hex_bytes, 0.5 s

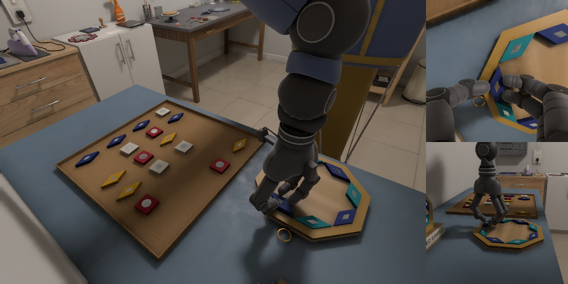R 128 432 302, 0 100 0, 86 0 52, 20, tips 0 -23 159, 15 19 159, -15 20 161. Camera 461, -3 64 77, 100 5 0

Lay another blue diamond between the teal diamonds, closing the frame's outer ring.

7FE7F18588008007FFF71800800800800800800800800800
